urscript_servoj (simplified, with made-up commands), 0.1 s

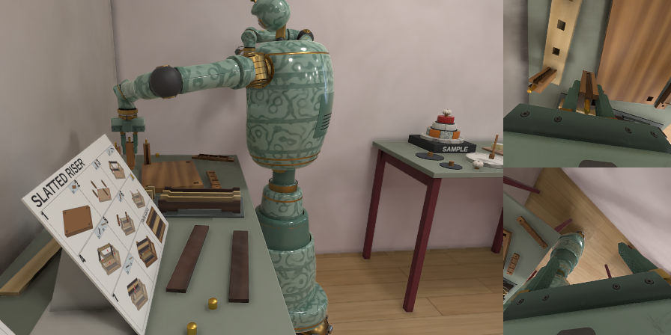R joints 166 63 -147 119 -96 106 -172, 362 -343 372, 0 -1 -100, -1 -100 1, 110. L joints 80 71 -87 97 111 -94 3, 447 426 140, 1 0 -100, -79 -62 -1, 27. Torso joints 378. Base. Camera -501 1325 485, 42 -85 -31, -89 -45 4
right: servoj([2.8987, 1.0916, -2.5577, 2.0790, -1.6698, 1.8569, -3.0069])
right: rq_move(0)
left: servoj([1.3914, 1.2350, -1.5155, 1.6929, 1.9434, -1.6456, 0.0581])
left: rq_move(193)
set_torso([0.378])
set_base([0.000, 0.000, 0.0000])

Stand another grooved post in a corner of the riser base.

left: servoj([1.3639, 1.3901, -1.5184, 1.8799, 1.9281, -1.6204, 0.1343])
left: rq_move(255)
set_base([0.000, 0.000, 0.0002])
